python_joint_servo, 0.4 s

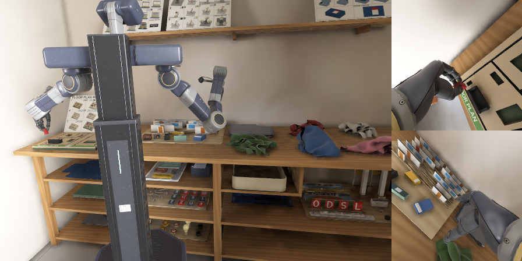R joints 94 46 -43 110 61 -102 -16, 351 -465 222, 0 0 -100, 100 0 0, 96, tips 15 -12 123, 21 106 124, 4 106 125, -13 107 122, -28 104 102. L joints 65 66 -64 59 28 -94 58, 461 589 115, -22 -14 -96, -19 -96 19, 9, tips 15 -34 124, 24 -59 125, 5 -57 126, -10 -43 56, -22 -42 51. Torso joints 558. Base. Camera -1102 -239 477, 96 -7 -26, -8 -100 -3
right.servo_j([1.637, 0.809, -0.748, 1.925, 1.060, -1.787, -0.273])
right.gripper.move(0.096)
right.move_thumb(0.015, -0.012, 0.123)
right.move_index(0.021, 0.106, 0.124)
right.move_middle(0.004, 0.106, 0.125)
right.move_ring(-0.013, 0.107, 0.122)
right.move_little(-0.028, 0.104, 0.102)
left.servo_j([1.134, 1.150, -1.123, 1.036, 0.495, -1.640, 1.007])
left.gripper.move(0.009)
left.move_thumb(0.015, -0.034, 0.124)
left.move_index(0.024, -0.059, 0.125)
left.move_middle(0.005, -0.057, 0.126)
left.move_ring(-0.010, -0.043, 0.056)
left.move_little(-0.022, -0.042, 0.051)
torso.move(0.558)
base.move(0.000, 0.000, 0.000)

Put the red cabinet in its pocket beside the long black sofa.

right.servo_j([1.635, 0.809, -0.749, 1.926, 1.060, -1.787, -0.271])
left.servo_j([1.133, 1.151, -1.123, 1.033, 0.495, -1.638, 1.007])
left.gripper.move(0.000)
left.move_thumb(0.016, -0.055, 0.117)
left.move_index(0.022, -0.050, 0.122)
left.move_middle(0.005, -0.045, 0.121)
left.move_ring(-0.010, -0.042, 0.056)
left.move_little(-0.021, -0.041, 0.052)
